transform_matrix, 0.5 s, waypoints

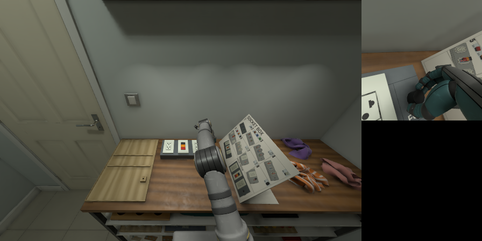R 617 -37 69, -8 15 -98, 45 -88 -17, 29, tips 14 18 104, 21 60 105, 5 59 105. Base. Camera 28 159 677, 82 0 -57, 0 -100 0
matrix: 0.889 0.451 -0.082 0.617 0.458 -0.875 0.153 -0.037 -0.002 -0.173 -0.985 0.069; gripper: 0.029; thumb: 0.014 0.018 0.104; index: 0.021 0.060 0.105; middle: 0.005 0.059 0.105
base: 0.000 0.000 0.000

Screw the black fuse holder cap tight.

matrix: -0.124 0.978 -0.169 0.616 0.992 0.123 -0.019 -0.035 0.002 -0.170 -0.985 0.069; gripper: 0.030; index: 0.020 0.061 0.105; middle: 0.005 0.061 0.105
